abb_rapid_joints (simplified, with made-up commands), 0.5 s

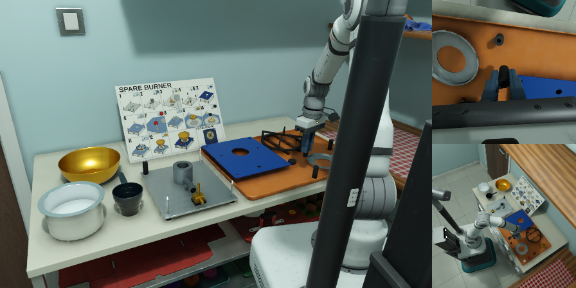R joints 12 17 120 0 43 -40, 481 -90 104, -1 0 -100, -47 88 0, 16. Torso joints 435. Base. Camera -451 436 585, 89 -18 -42, -19 -98 3
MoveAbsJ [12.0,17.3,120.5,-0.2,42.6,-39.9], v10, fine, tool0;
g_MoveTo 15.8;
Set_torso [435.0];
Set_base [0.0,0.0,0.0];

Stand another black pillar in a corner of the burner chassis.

MoveAbsJ [-0.9,16.7,114.5,0.0,49.3,-27.2], v300, fine, tool0;
g_MoveTo 11.0;
